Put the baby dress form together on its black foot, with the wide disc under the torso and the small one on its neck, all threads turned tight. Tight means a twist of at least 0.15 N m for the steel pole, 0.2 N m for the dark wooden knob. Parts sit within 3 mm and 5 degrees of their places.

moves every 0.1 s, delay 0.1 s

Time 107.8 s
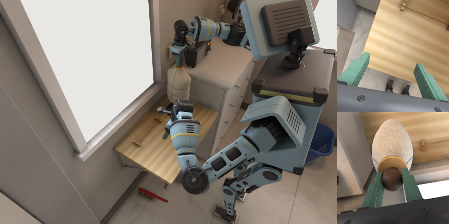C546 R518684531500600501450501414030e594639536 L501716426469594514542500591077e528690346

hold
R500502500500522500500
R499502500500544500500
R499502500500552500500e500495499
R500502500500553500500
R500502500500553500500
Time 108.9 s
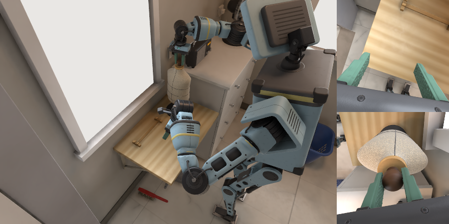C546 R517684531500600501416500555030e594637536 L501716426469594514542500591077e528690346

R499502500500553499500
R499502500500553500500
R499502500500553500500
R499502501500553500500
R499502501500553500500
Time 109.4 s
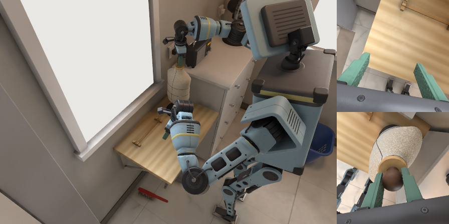C546 R518684531500600501501499600030e594636536 L501716426469594514542500591077e528690346

R499502501500553500500
R499502501500553499500e500496497
R499502501500553499500
R500502501500553500500
R500502501500553500500
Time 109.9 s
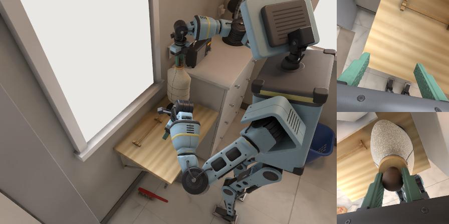C546 R518684531500600501585499553030e595634535 L501716426469594514542500591077e528690346

R499501501500554499500
R499501501500554499500
R500500501501555500500
R500499501501555499500
R500498501500555499500
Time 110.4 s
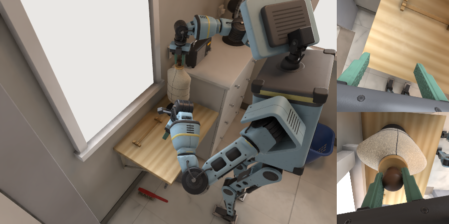C546 R518684531500600501589500455030e595632534 L501716426469594514542500591077e528690346

R500497501500551500500
R500497501500532500500
hold
hold
hold
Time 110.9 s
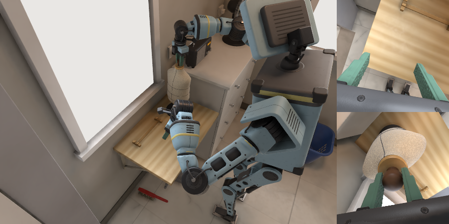C546 R517684531500600501549501413030e595631534 L501716426469594514542500591077e528690346

R500500500
hold
hold
hold
R500500500500500500511
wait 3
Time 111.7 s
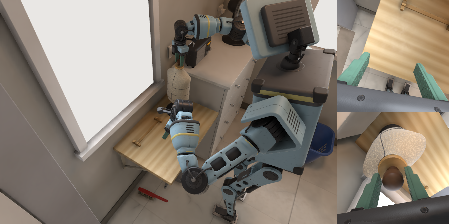C546 R517684531500600501549501413041e595631534 L501716426469594514542500591077e528690346

R500500500500492500500
R500499500500472500500
R500498501500456500500
R500499501500450500500
R500500500500450500500
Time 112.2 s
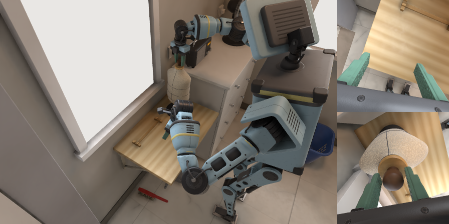C546 R517683532500600501583501445041e595632535 L501716426469594514542500591077e528690346

R500500499500450500500
R500501500500449500500
R500501500500449500500
R500500500500449500500
R500500500500449501500
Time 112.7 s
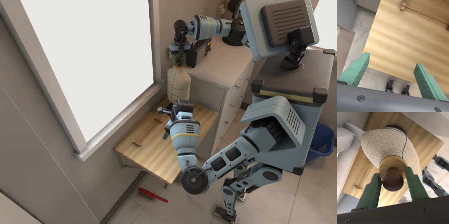C546 R518684531501600501593499538041e594635535 L501716426469594514542500591077e528690346

R500501500500450501500
R500501500500450500500
R500500500500450500500
R499500500500449500500
R500501500500449500500
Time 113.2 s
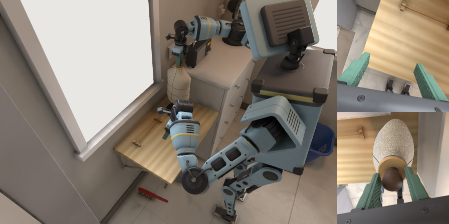C546 R517684532500600501522499598041e594637536 L501716426469594514542500591077e528690346

R500501500500450500500
R500500501500450501500e501499502
R500500500500449501500
R500500500500449500500
R500501500500450500500
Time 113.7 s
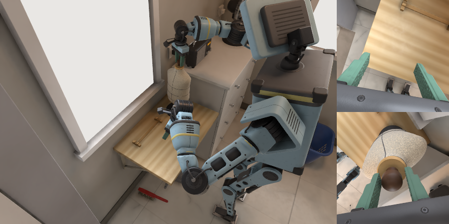C546 R517684532500600501425499566041e595637537 L501716426469594514542500591077e528690346

R500501499500450500500
R500500500500449500500
R500500500500449500500
R500501500500450500500
R500501500500450500500
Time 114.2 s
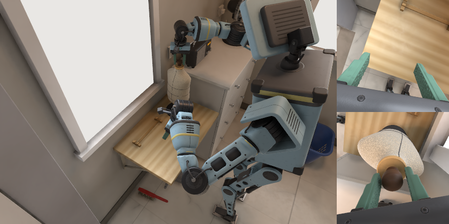C546 R517684531500600501401500485041e594639537 L501716426469594514542500591077e528690346

R500501500500449500500
R500500500500449500500
R500500500500450500500
R500500500500458500500
R500501500500477500500
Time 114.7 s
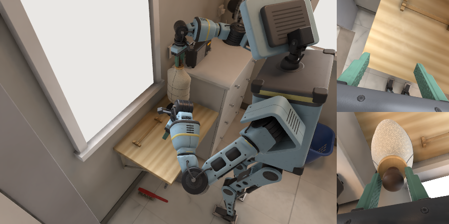C546 R517685532500600501455501411041e594640537 L501716426469594514542500591077e528690346

hold
R500500500
R500500500500500500475
hold
hold
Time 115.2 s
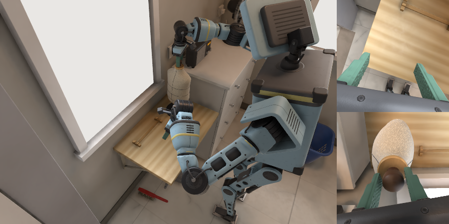C546 R517685531500600501466501406031e594641537 L501716426469594514542500591077e528690346

hold
R500500500500509500500
R500500500500530500500
R500500500500547500500e501495500
R500500500500554500500
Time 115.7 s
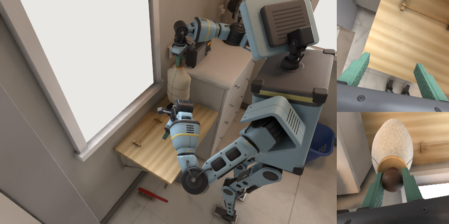C546 R517685531500600501440501420030e594640537 L501716426469594514542500591077e528690346

R500500500500554500500
R500500500500554500500
R500500500500554500500
R500500500500554500500
R500500500500554500500
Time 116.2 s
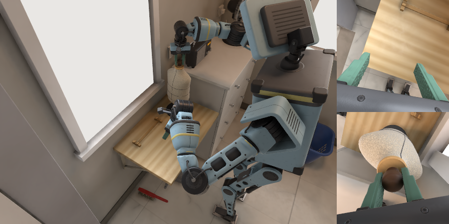C546 R518685532500600501401500511030e595639537 L501716426469594514542500591077e528690346

R500500500500555500500
R500500500500555500500
R499500500500554500500
R499500500500554500500
R499500500500554500500
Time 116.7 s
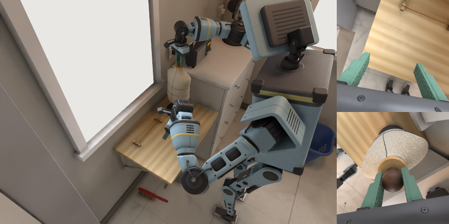C546 R518685531500600502469498595030e595638537 L501716426469594514542500591077e528690346

R499500500500554500500e500494498
R499500501499555500500
R499500501499555500500
R499500501500554500500
R499500501500554500500
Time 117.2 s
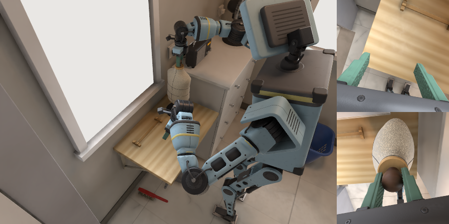C546 R518685531500600501558499581030e595635536 L501716426469594514542500591077e528690346

R499500501500555500500
R499500501500554500500
R500500501500554500500
R500500501500554500500
R500500501500555500500
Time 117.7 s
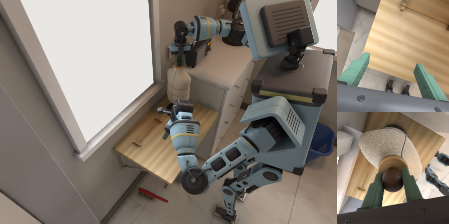C546 R517685531500600501598500481030e595634535 L501716426469594514542500591077e528690346

R500500501500555500500
R500500501500554500500
R500500501500545500500
R500500501500524500500
R500500501500507500500
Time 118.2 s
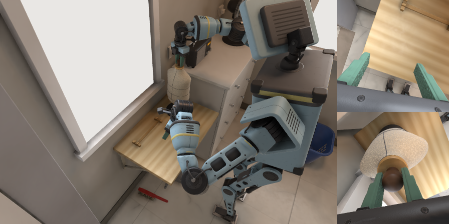C546 R517685531500600501552501415030e595633535 L501716426469594514542500591077e528690346

hold
hold
R500500501500500500511
hold
hold
